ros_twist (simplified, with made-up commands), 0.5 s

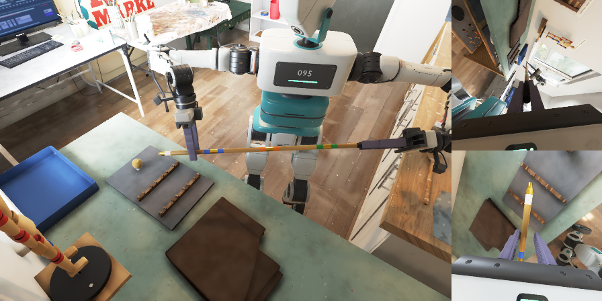R 425 -345 995, 31 14 -94, -95 -6 -32, 40. L 369 194 1057, 12 -99 -10, 58 -1 82, 14. Base. Camera 971 -147 1612, -68 -11 -73, -15 99 -1

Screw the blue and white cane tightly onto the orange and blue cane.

right_twist: {linear: {x: 0.003, y: 0.001, z: 0.001}, angular: {x: 0.03, y: -0.27, z: -0.04}}
right_gripper: {position: 0.040}
left_twist: {linear: {x: 0.001, y: 0.000, z: 0.000}, angular: {x: -0.21, y: 2.08, z: 0.18}}
left_gripper: {position: 0.000}
cmd_vel: {linear: {x: 0.000, y: 0.000}, angular: {z: 0.000}}
